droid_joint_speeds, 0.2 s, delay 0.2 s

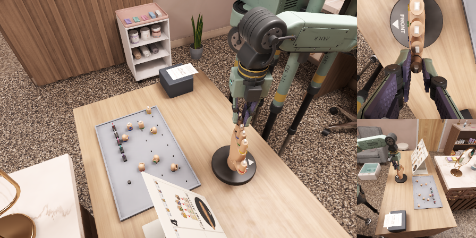R joints -112 107 66 117 64 102 106, 478 290 193, 0 0 -100, 89 -46 0, 15. Torso joints 611. Base. Camera 815 594 658, -30 -61 -74, -88 47 -3

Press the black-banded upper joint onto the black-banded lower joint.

[0.01, -0.02, 0.03, 0.01, 0.02, -0.02, 0.00, 0.75, 0.002, 0.000, 0.000, 0.00]
